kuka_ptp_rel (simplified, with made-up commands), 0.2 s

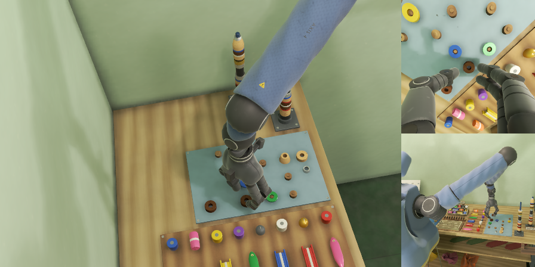R joints -43 133 19 114 -49 16 10, 665 -463 54, -1 1 -100, -69 73 2, 37, tips 0 -31 176, 15 29 178, -15 29 178. Torso joints 569. Base. Camera 696 201 1220, 5 -60 -80, -99 6 -11

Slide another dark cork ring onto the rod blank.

PTP_REL {A1 -1.13, A2 -0.07, A3 -0.06, A4 -0.13, A5 0.67, A6 -0.85, A7 0.01}
GRIP(37.6)
